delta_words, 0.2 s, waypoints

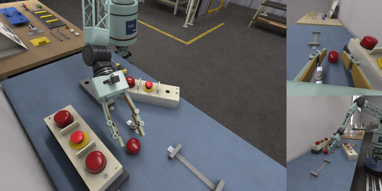R -10 493 249, 44 51 -74, -86 0 -51, 72. Base. Camera 569, 6 74 68, 100 -8 0

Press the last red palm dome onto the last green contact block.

R down 3 away 1 tipleft 1 close 1 B500499500
